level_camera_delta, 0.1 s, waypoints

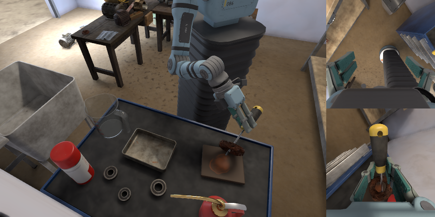R 269 507 369, 55 71 -44, 32 -67 -67, 26. L 672 287 478, 0 100 0, -93 0 -36, 120. Camera 603, -2 75 66, 100 3 0

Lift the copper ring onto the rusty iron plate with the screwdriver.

R494506494498501501474 L500500500500500500500
